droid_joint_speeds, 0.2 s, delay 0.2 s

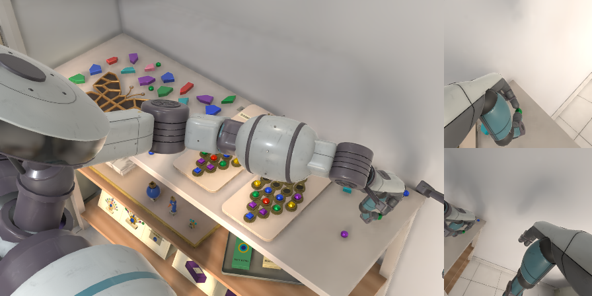R joints -22 112 44 113 73 -52 51, 719 -382 263, 0 0 -100, 100 0 0, 119, tips 21 -14 152, 30 130 154, 6 130 155. L joints 89 13 -74 82 31 -75 60, 830 -129 39, 0 0 -100, -99 12 0, 3, tips 24 -40 133, 27 -71 135, 9 -54 84. Torso joints 448. Base. Camera 2 -543 1083, 45 56 -69, 77 -63 -1

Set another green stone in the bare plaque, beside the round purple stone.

[-0.01, 0.00, 0.00, 0.00, 0.00, 0.01, 0.00, 0.00, 0.000, 0.000, 0.000, 0.000, 0.000, 0.000, 0.000, 0.000, 0.000, -0.06, 0.51, 0.00, 0.50, 0.15, 0.09, -0.14, 1.00, 0.000, 0.000, 0.000, 0.000, 0.000, 0.000, 0.000, 0.000, -0.005, 0.002, 0.000, 0.000, 0.00]
